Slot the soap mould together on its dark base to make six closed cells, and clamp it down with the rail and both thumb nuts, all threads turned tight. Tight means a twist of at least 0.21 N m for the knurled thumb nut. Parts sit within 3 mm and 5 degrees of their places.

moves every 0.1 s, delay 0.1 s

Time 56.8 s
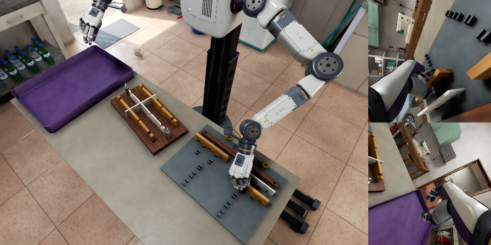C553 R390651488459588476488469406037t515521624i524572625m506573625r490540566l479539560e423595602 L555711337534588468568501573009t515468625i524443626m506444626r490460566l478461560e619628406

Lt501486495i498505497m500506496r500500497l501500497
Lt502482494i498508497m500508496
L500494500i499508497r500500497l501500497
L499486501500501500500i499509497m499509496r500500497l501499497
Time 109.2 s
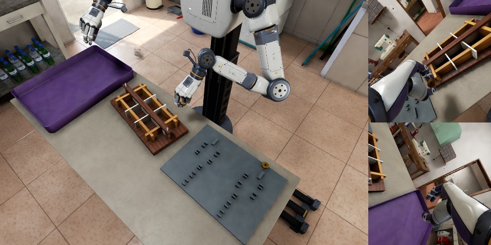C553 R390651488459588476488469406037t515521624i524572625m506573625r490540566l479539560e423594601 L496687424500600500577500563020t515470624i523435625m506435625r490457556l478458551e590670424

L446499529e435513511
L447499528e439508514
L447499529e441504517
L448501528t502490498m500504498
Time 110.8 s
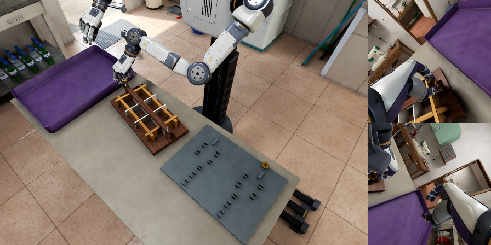C553 R390652488459588476488469406037t515521624i524572625m506573625r490540566l479539560e423595602 L425689462500600500577500563020t515470624i524435625m506436625r490457556l478458551e516660438

hold
hold
L500501501m500503499e500498497
L500503500e499496495
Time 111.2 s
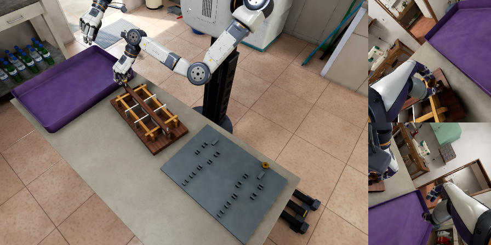C553 R390651488459588476488469406037t515521624i524572625m506573625r490540566l479539560e423595602 L425689462500600500577500563020t515470624i523435626m506436625r490457556l478458551e516660438

L500504500e499495494
L500505500e499495494
L500504501e499494494
L500503500e498494493
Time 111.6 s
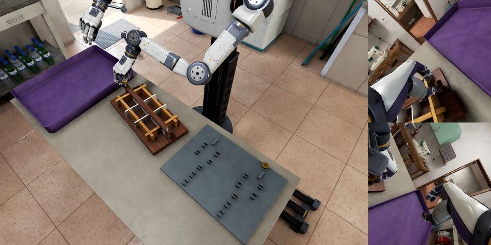C553 R390651488459588476488469406037t515521624i524572625m506573625r490540566l479539560e423595602 L425691462499600500577500563020t515470624i523435626m506436625r490457556l478458551e515658436

L500503500e498495494
L500505500e499495494
L500506500e499495495
L500507500e499495495
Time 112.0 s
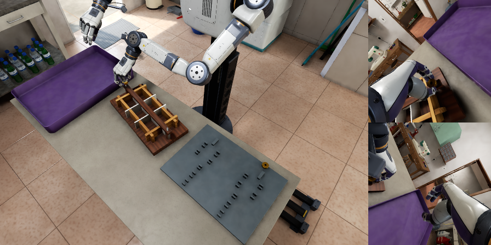C553 R390652488459588476488469406037t515521624i524572625m506573625r490540566l479539560e423595602 L425692462499600500577501563020t515470624i523435626m506436625r490457556l478458551e515656433

L500505500e499495495
L500503500500501500500e498493493
L500502500500507500500e499489487
L500501500500514500500e501484479
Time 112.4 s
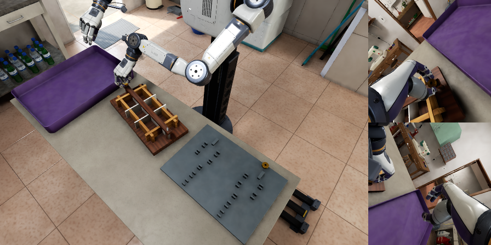C553 R390651488459588476488469406037t515521624i524572625m506573625r490540566l479539560e423595601 L425694462499600500578501563020t515470624i523435626m506436625r490457556l478458551e514654431

L500501500500527500500i499507498e506479470
L500501500501539500500t501489497i499508497m500504499
L500501500501546499500t501488496
L500501500500545500500t501487496i499509497m500505498e510481474
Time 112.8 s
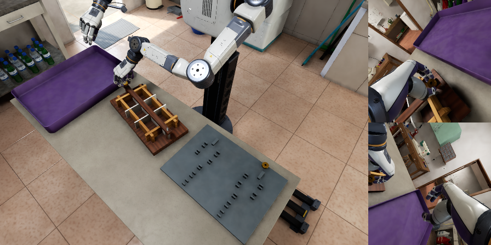C553 R390651488459588476488469406037t515521624i524572625m506573625r490540566l479539560e423594601 L425694462500600500594501534020t515470624i523435626m506436625r490457556l478458551e516647421

L499501500500536501500
L499500501501524501500
L499500501501512500500
hold
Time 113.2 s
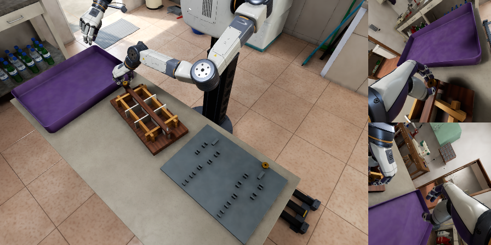C553 R390651488459588476488469406037t515521624i524572625m506573625r490540566l479539560e423595602 L425694462499600500599501485019t515470624i524435625m506436625r490457556l478458551e519640413

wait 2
L500500501t501493498i500504499m500502499
Lt500499500i500499500m500501500
Lt500502500i500498500m500498500
L500498501t500504500i500496500m500496500
L500493501t500506500i500495500m500493500r500501502l500501501
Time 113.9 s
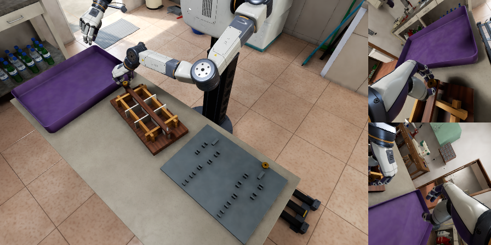C553 R390651488459588476488469406037t515521624i524572625m506573625r490540566l479539560e423595602 L425694462500600501598501482022t514472624i524434625m506436625r490457556l478458551e519640413

L502486499t501502500i500498500m500497500
L511481492499499500500t500504500i500496500m500495500r500502506l501502505
L524480483499497500500r500501504
L537484475500496500500t500503500l500501503
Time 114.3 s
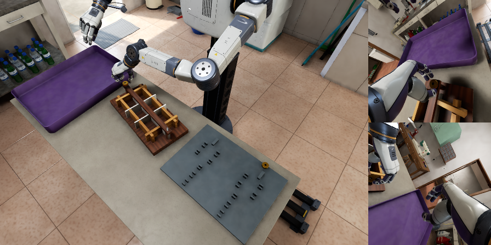C553 R390652488459588476488469406037t515521624i524572625m506573625r490540566l479539560e423595602 L426690461500600500598500482031t515476624i524430625m506430625r490459558l478460553e520638411

L546491470501496500500r500500502l500500502e544495469
L550497468500497500500
L551500468500497499500r500500502
L550501468500497499500r500500502l500500502
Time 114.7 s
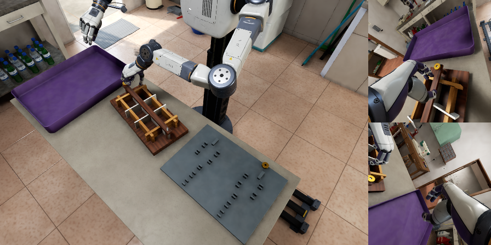C553 R390651488459588476488469406037t515521624i524572625m506573625r490540566l479539560e423595602 L443685450499600500599501487037t515479624i524427625m506427625r490459562l478461557e536636399

L550501468500497499500r500500502
L550501468500498499500r500500502e558490484
L551501468500498499500l501500501e560486487
L551500468500497500500r500501501e561485492
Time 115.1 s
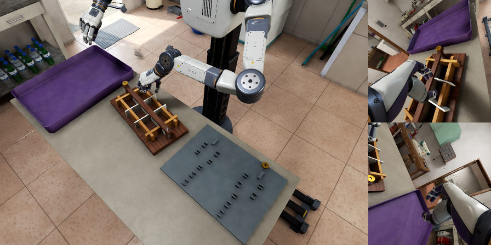C553 R390651488459588476488469406037t515521624i524572625m506573625r490540566l479539560e423595602 L463685437499600500600501491037t515479624i524427625m506427625r490459565l478461559e558635392

L551500468500497500500e563483496
L551501468501497499500
L550501468501498499500
L550501468500497499500
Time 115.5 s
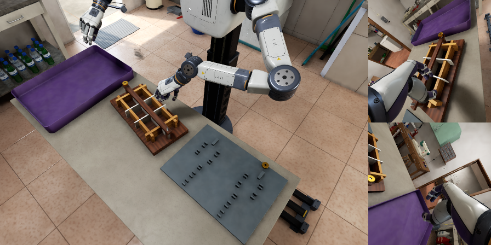C553 R390651488459588476488469406037t515521624i524572625m506573625r490540566l479539560e423594602 L483686425499600500600501495037t515479624i524427625m506427625r490460566l479461559e583628390

L551500467
L551500467500497500500
L550501467500497500500
L550502468500497500500
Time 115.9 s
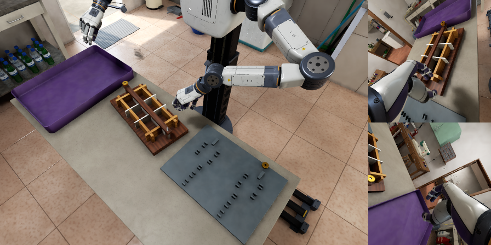C553 R390651488459588476488469406037t515521624i524572625m506573625r490540566l479539560e423595602 L503686412499600500600501498037t515479624i524427625m506427625r490460566l479461559e607619395

L550503468500497499500
L550503468
L550504468500498500500
L551505467500497500500
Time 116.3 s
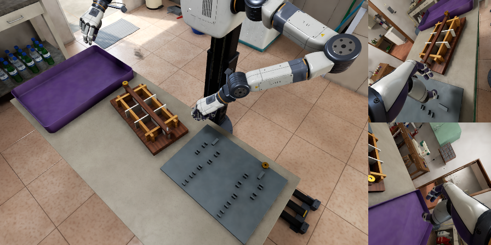C553 R390651488459588476488469406037t515521624i524572625m506573625r490540566l479539560e423595602 L521686401500600500600500502037t515479624i524427625m506427625r490460566l479461559e624610404

L551506467500497500500
L550507468500497500500
L550509467500497500500
L549511468500498499500
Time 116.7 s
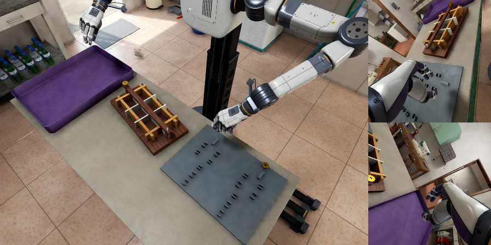C553 R390651488459588476488469406037t515521624i524572625m506573625r490540566l479539560e423595602 L543689386499600500600501506037t515479624i524427625m506427625r490460566l479461559e634602414

L549512468500498499500
L549513469500497500500e507499508
L549515469500497500500e505503504
L548519470500497500500
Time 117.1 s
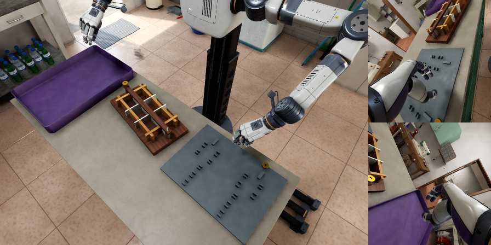C553 R390652488459588476488469406037t515521624i524572625m506573625r490540566l479539560e423595602 L563693373499600500599500510037t515479624i524427625m506427625r490460566l479461559e637599418

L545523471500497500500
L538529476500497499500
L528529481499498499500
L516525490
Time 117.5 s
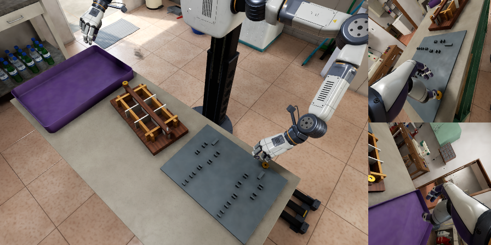C553 R390651488459588476488469406037t515521624i524572625m506573625r490540566l479539560e423595602 L579701363499600501599501514037t515479624i524427625m506427625r490460566l479461559e636602416

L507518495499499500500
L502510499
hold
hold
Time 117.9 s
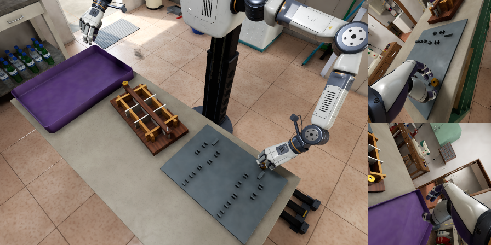C553 R390651488459588476488469406037t515521624i524572625m506573625r490540566l479539560e423595602 L585710359499600500599501516037t515479624i524427625m506427625r490460566l479461559e633605412

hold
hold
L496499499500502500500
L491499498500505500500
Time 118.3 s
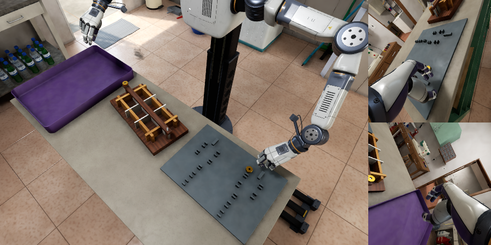C553 R390651488459588476488469406037t515521624i524572625m506573625r490540566l479539560e423595602 L585710359499600500599501516037t515479624i524427625m506427625r490460566l479461559e633605412

L480499495500511500500
L471499492500516500500
L465498491500519500500
L466498491500519500500
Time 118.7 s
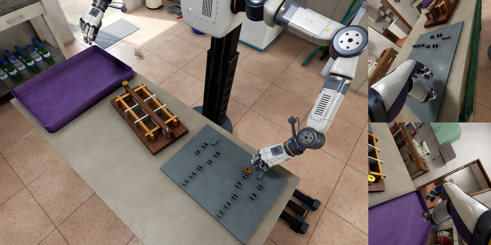C553 R390651488459588476488469406037t515521624i524572625m506573625r490540566l479539560e423595602 L578710358499600500600501503037t515479624i524427625m506427625r490460566l479461559e629607409

L475499494500514499500
L484499496500509500500
L494499498500504500500
hold
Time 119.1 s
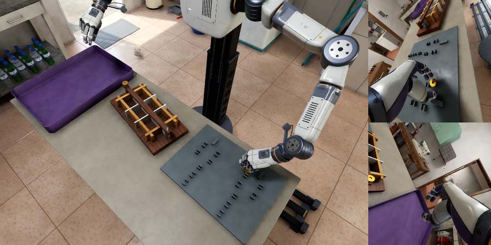C553 R390652488459588476488469406037t515521624i524572625m506573625r490540566l479539560e423595602 L568709355500600500598500483037t515479624i524427625m506427625r490460566l479461559e622611403

hold
hold
L499500500
L498501500
L496501499
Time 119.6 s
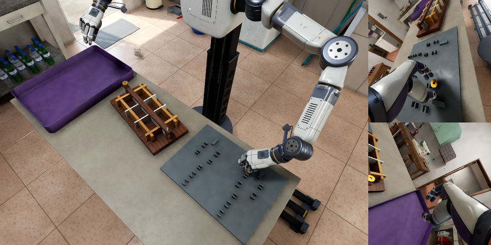C553 R390651488459588476488469406037t515521624i524572625m506573625r490540566l479539560e423595602 L567709355499600500598501481037t515479624i524427625m506427625r490460566l479461559e621611402

L495501498
L495500498
L496500499
hold
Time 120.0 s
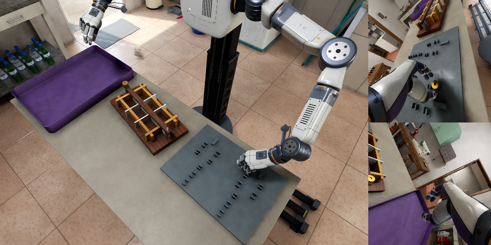C553 R390651488459588476488469406037t515521624i524572625m506573625r490540566l479539560e423595602 L566709354499600500598501481037t515479624i524427625m506427625r490460566l479461559e620612402

hold
hold
R502501499501498500500 L500503500
R503502497502495500500 L500507500
R506504495503491500500 L500514500
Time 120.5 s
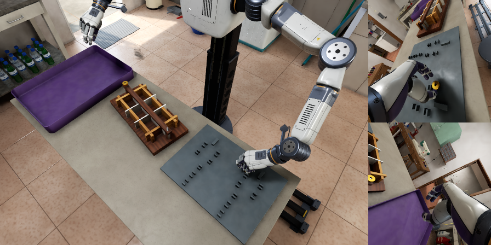C553 R390651488459588476488469406037t515521624i524572625m506573625r490540566l479539560e423595601 L565709354499600500598501481037t515479624i524427625m506427625r490460566l479461559e620612402

R508506493504487499500 L500518500t500495500i500506500m501505500
R511507492505484499500 L500516500t500489500i500512500m501511500
R511507491505482500500 L500510500t500492500i500508500m501508501
R512508491505481500500 L500505500i499501500m500501500
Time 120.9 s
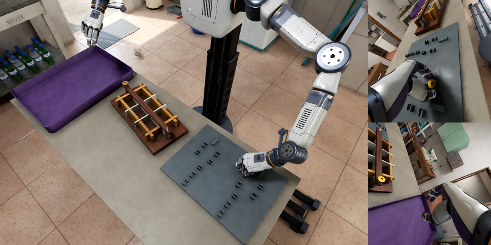C553 R394654486464590475504475403037t515521624i524572625m506573625r490540566l479539560e421596600 L565715354499600500598501481027t515474624i524433625m506432625r490460566l479461559e617615400

R512508491506481500500 Lt501491498i499502499m499502499r500500498l500500498
R513508490506480499500 Lt501487496i499505498m499505497r500500497
R513508489506480499500 Lr500500497l501500497
R512508489505480499500 Lt501490497i500506498m500506498r500500497
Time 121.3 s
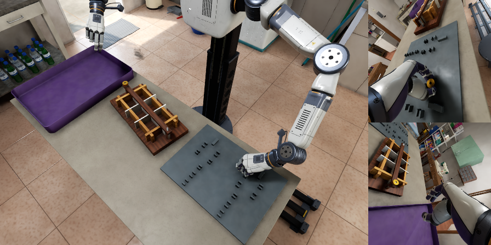C553 R399657482471592474529482406037t515521624i524572625m506573625r490540566l479539560e418602596 L565716354499600500598501481021t515470624i523435625m506434625r490460564l479461558e617616400

R512508490505481500500 Lt500492498i500505499m500505499r500500497l501499498
R512509490506481500500 Lr500500497l500500498
R512509490506481500500 L500499499r500500497l500500498
R512508490506481500500 L500494499i499504499l500500498
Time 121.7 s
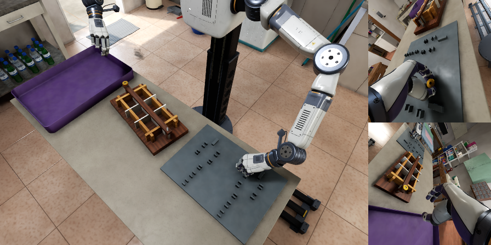C553 R403660478478594473550487414037t515521624i524573625m506573625r490540566l479539560e413612589 L565717354499600500598501481020t515470624i524436625m506434625r490460561l479460555e617616400

R512509490506481500500 L500486500500499500500r500499497l500499498
R511509491506481499500 L496472502500495500500
R512510491506481499500 L490461505500490500500
R511509491505481500500 L479457510500485500500r499499499l500499499
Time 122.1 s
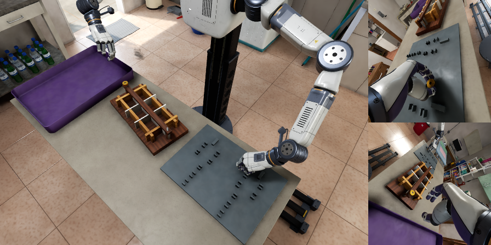C553 R409664474486596477573494432037t515521624i524573625m506573625r490540566l479539560e410622579 L564711354500600500599500484020t514470624i524436625m506434625r491460557l479460552e620613402

R511510491505481500500 L469460515500481500500
R511511491506481500500 L462467518501480500500
R511511491506482500500 L459473518501480500500t501489498i499505499m500506498r500498499l500499499
R510510490506482500500 L458479519501480501500t501488497m500507498
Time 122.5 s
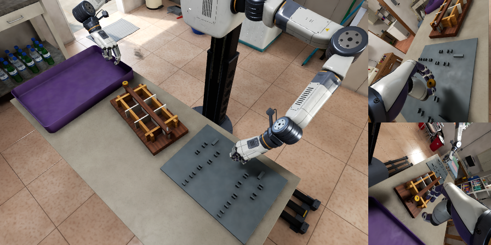C553 R414668471492598481589498453037t515521624i524573625m506573625r490540566l479539560e407629567 L554696359500600500600500507020t514470624i524436625m506434625r490459557l478459552e627606407

R509510491506483500500 L460484518500481501500t501487496i499506498m500507497
R509510492505484500500 L461489519500482501500t501486496i499507498m500508497
R509510493505484500500e498504473 L461491518500482500500
R509511493505484499500 L459493519500482500500
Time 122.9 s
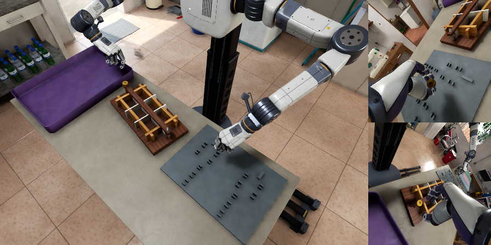C553 R418672467496599487597501476037t515521624i524573625m506573625r490540566l479539560e406633555 L538689367500600500595500532020t514470624i524436625m506435625r490457556l478458551e627606407

R509512492506483499500 L457496519500481500500
R509514492506482500500 L454499520500480500500e468510477
R508514492506481500500 L453499520500479501500
R507515493505483500500 L453499520500479501500
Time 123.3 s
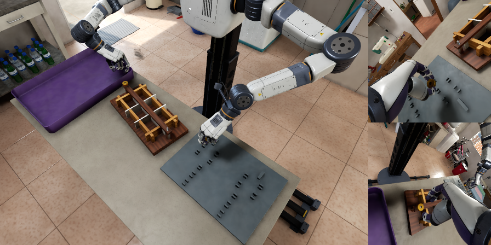C553 R421677465499600494600501500037t515521624i524573625m506573625r490540566l479539560e406635543 L521687375500600501584500555020t514470624i524437625m506435625r490457556l478458551e618609400

R507516494504486500500 L453500521500478501500
R507518495503490500500 L454501521500479500500
R504517497 L456501521500479500500e440518483
R502513499 L458501520500479500500
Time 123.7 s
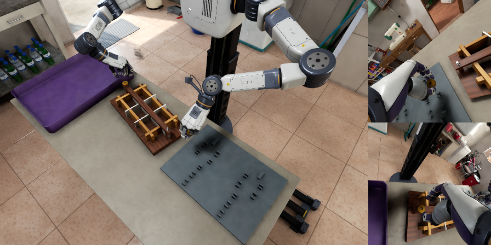C553 R424683462500600499598500520037t515521624i524573625m506573625r490540566l479539560e408638533 L502687383499600500564500576020t514470624i524437625m506435625r490457556l478458551e599616391

L460501519500480500500
R500502501 L464502517500481500500
L472502513500483500500t502488497i499505499
L481504509500486499500t502489497i499504499m500507497
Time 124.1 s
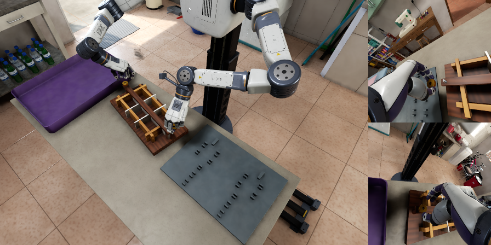C553 R425687462500600500598500521037t515521624i524573625m506573625r490540566l479539560e409639533 L486688390499600500541500591020t514470624i524437625m506435625r490457556l478458551e575623387

L490504504500491499500t502491498m500506498
L497505502500495500500
L500503500500498500500t501490498i500504499
Le498497499
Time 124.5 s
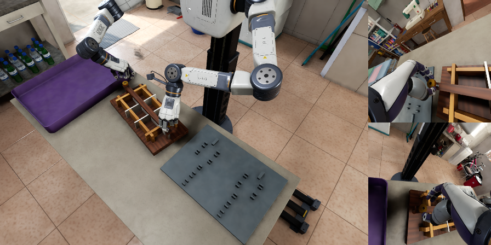C553 R425687462500600500598500521037t515521624i524573625m506573625r490540566l479539560e409639533 L481689393500600500528500596020t515471624i523436625m507435625r490457556l478458551e566627388

L500500500
hold
hold
R500502500 L500500500
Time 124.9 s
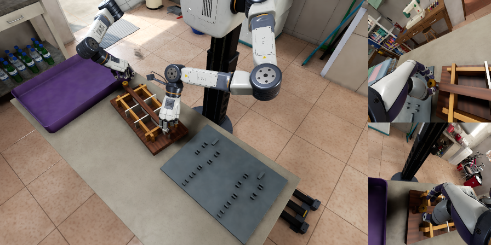C553 R425687462500600500598500521037t515521624i524573625m506573625r490540566l479539560e409639533 L481690393499600500527500596020t515471625i524436625m507435625r490457556l478458551e565626388

R500504500 L500501500
R500508500 L499503501
R500511500 L498504501
R500514500 L498504501
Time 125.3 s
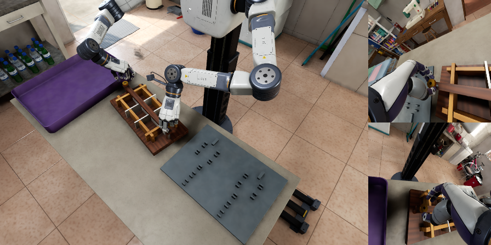C553 R425689462500600500598500521037t515521624i524573625m506573625r490540566l479539560e409640533 L481690393499600500527500596020t515471625i524436625m507435625r490457556l478458551e565627388

R500514500t500503500i500497500m500497500 L500503501
R500511500t500505500i500496500m500496500 L501504501
R500507500i500496500m500496500 L501505500
R500504499t500504500i500496500m500496500 L500506500
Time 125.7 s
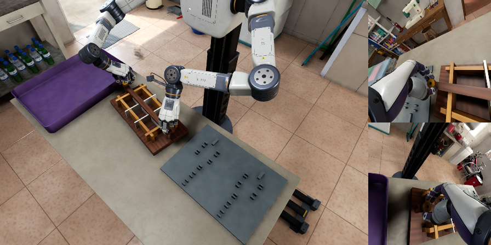C553 R425693462500600500598500521032t515523624i524570625m506571625r490540566l479539560e410641533 L480692393499600500527500596020t515471625i524436625m507435625r490457556l478458551e565628389

Rt500504500i500496500m500496500 L500506500
R500500500500504500500t500499500i500496500m500496500 L500505500
R500499500500511500500t500502500i500500499m501500500 L500504500
R500500501500523500500t501507498i500499499m500499499r500500498l500500498 L500502500500505500500
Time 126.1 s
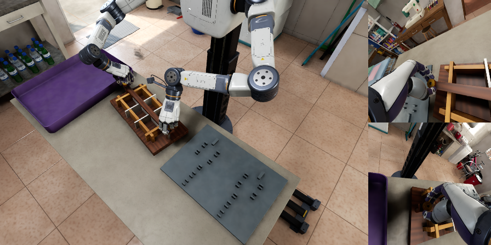C553 R425694462500600500598500519025t515526624i524565625m506566625r490540566l479539560e410642533 L480694393500600500527500596020t515471625i524436625m507435625r490457556l478458551e565629389

R500500501500536500500t501514497i499495499m500495498r500500497e498501533 L500501501500511500500
R501500501500548500500t502515496i499494499r500500497l501500497 L500501501500523500500t500488497m499507498
R501500500500556500500r500500497 L500501501500536500500t500487496i499505499m499507497e528485495
R501500500499559500500i499495499m500494499r500500497l501501498 L501501501500548500500t500486496i499506499m500508497
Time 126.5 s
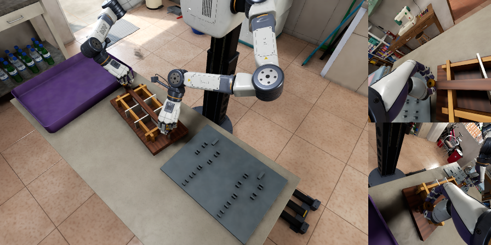C553 R424695462500600501594501466020t514529624i523563625m506565624r490540563l479539557e410642544 L480695393500600500547500588020t515470624i524436625m506435625r490457556l478458551e568627388

R500500500499558500500m500494498r500500497l501500498 L501501501500554500500m500508497e532476496
R500500500499552500500r500500497l500500498 L501501501500551501500i499506498e522471496
R501500500499545500500l500500498e509503528 L501501501500545501500
R500500500499540500500r500501497l500500498e516518520 L501501501501540500500
